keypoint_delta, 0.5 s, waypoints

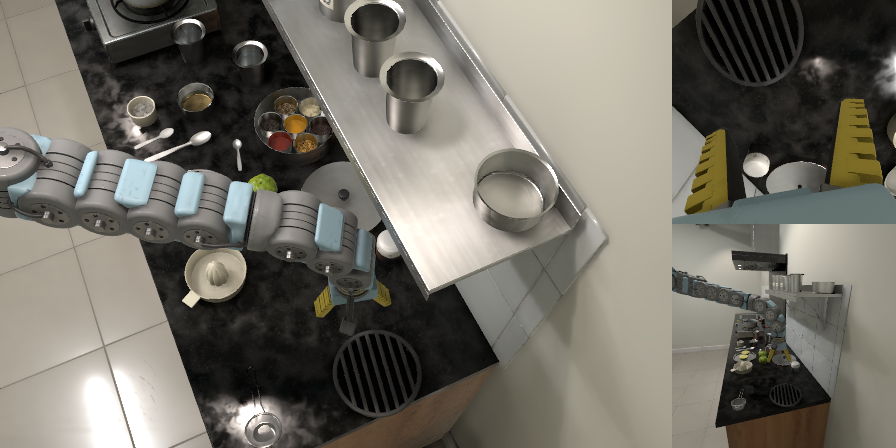R 30 1205 464, 2 100 3, -99 3 -17, 92. Base. Camera 1376, 0 88 47, 100 0 0

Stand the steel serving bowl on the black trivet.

R484462497507494508526506477 B500500500
